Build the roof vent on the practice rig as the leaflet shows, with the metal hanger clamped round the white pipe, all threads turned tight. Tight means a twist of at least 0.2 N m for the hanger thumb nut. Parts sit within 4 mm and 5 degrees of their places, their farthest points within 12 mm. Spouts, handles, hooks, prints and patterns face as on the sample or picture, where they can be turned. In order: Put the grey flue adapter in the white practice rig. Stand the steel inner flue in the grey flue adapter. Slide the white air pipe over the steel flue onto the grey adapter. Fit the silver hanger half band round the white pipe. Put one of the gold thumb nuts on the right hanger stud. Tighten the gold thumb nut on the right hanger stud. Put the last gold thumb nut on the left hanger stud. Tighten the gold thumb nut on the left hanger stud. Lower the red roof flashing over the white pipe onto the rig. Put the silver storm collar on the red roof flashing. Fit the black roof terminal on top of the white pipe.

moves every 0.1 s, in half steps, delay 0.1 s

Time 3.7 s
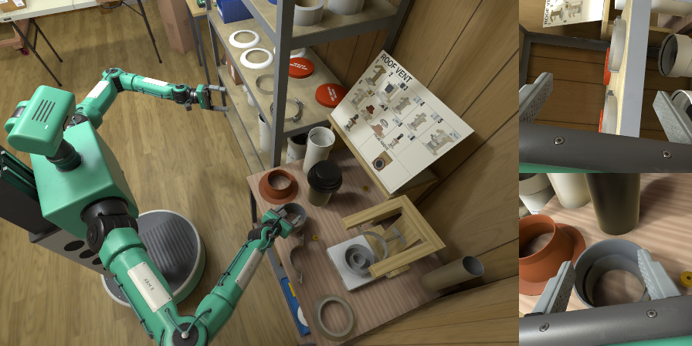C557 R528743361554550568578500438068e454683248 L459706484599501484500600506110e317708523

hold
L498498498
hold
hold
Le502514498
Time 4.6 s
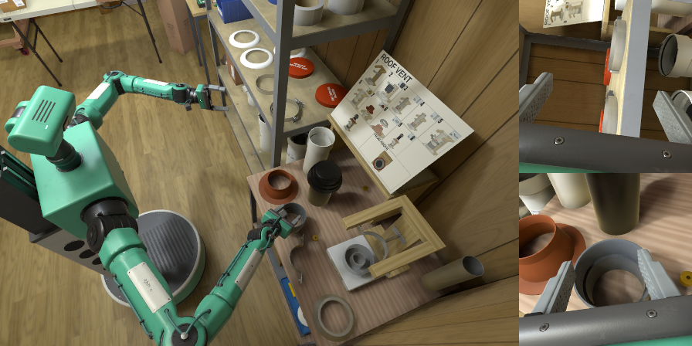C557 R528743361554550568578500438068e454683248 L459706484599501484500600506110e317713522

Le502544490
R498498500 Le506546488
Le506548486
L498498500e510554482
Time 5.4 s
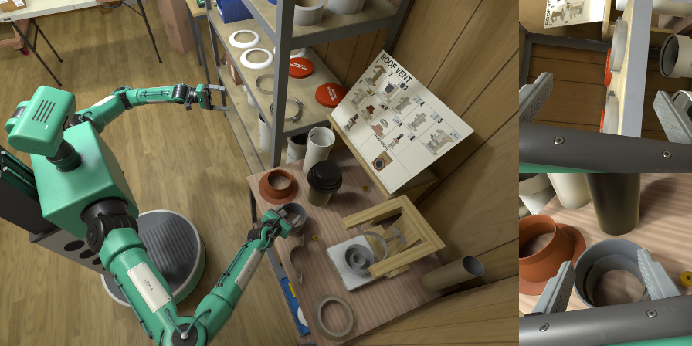C557 R528743361554550568578500438068e454683248 L459706484599501484500600506110e319734515

Le530582452
Le536586442
Le544586434
Le551586422
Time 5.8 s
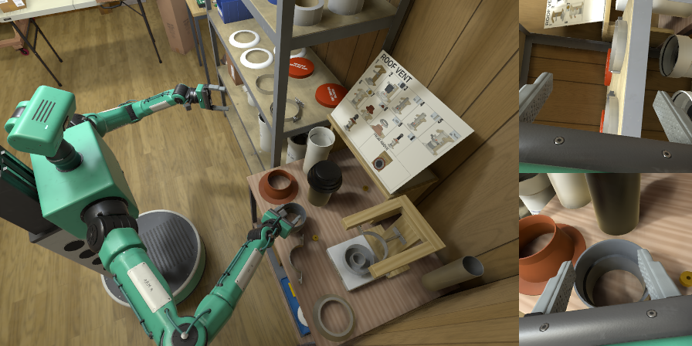C557 R528743361554550568578500438068e454683248 L459706484599501483500600506110e325751505

L500496500e559582412
Le565574404
Le571566398
Le577556391
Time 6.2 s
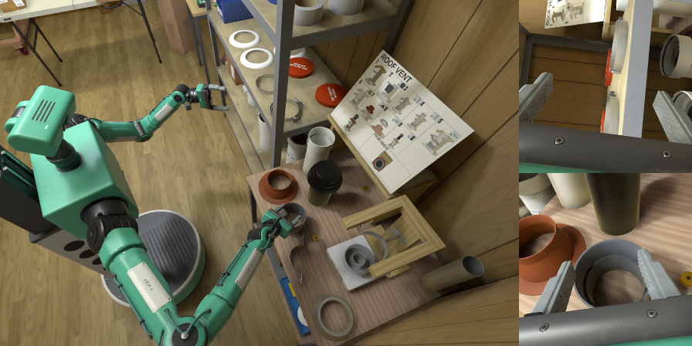C557 R528743361554550568578500438068e454683248 L459705484599501483500600506110e337768488

Le583542387
Le563524416
hold
L496498502
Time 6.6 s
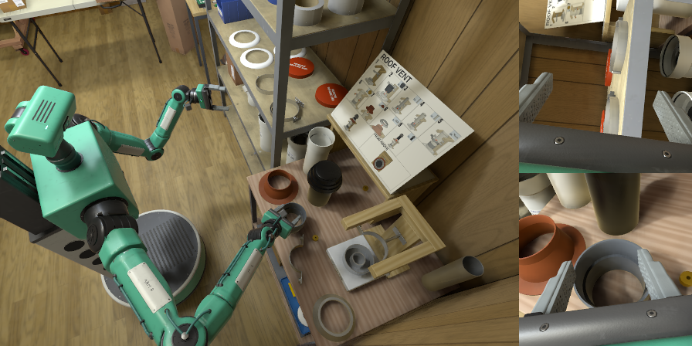C557 R528743361554550568578500438068e454683248 L459706484599501483500600506110e352777467

hold
hold
R504514504
R512532512500502500500
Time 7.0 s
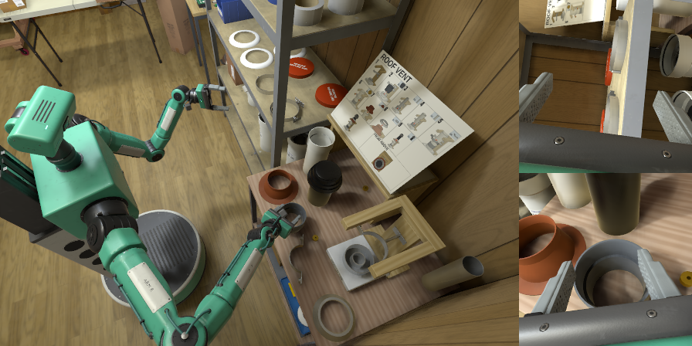C557 R528743361554550568578500438068e454683248 L459706484599501483500600506110e352777466

R516542518
R514542518e532508534
R510532514e524502526
R504518512500500500513e520500524
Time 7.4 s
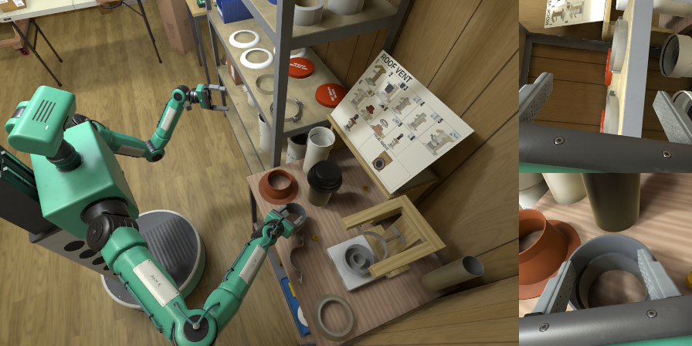C557 R531752364554550567578500437068e459685253 L459706484599501484500600506110e352777466

R500508506e510500512
R498500502e504498504
R498498500e502498502
R498498500500500500506e504500502
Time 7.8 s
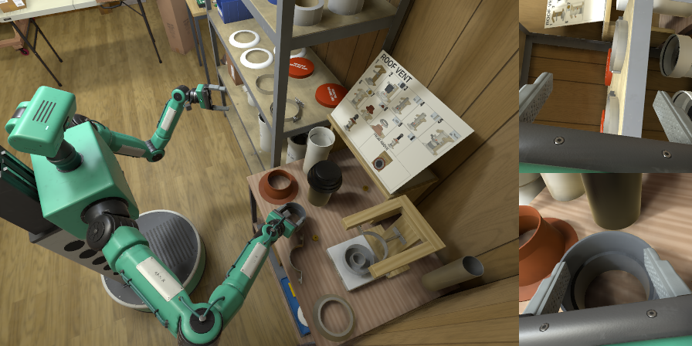C557 R532754366554550567578501437081e461686255 L459706484599501484500600506110e352777466

R498496500e502496502
R498494500500500500510e504492506
Re506490510
R498490502
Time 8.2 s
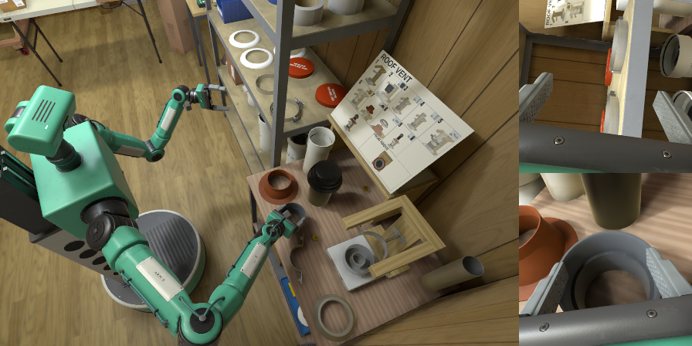C557 R532754365554550567578501437086e462685255 L459706484599501484500600506110e352777466

R498480500
R498470500e500474504
R496472500e502474508
R496476500
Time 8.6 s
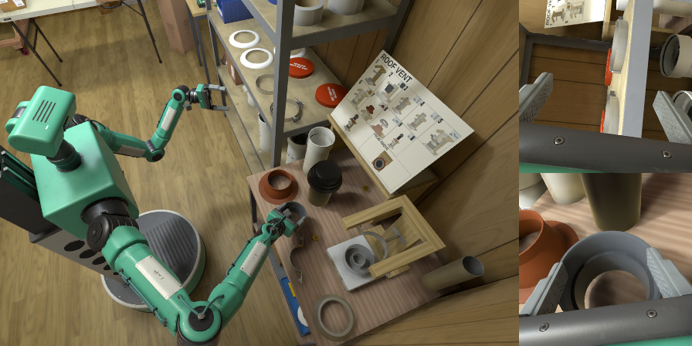C557 R532751365554550568578501437086e461681256 L459706484599501484500600506110e352777466

R498486500
hold
hold
hold
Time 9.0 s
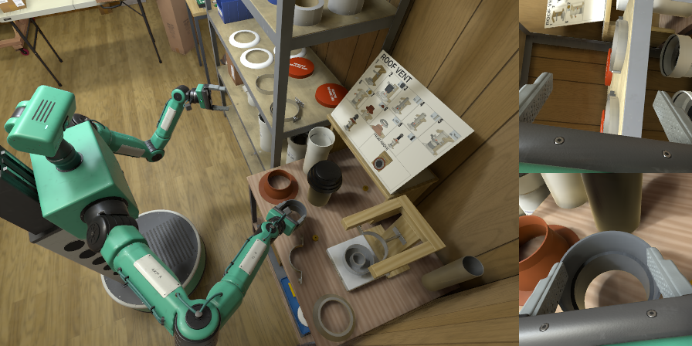C557 R532749366554550567578501437087e461678256 L459706484599501484500600506110e352777466

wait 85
R496492496
R494480482498506500500
R490468464498512500500
R490460450496514502500
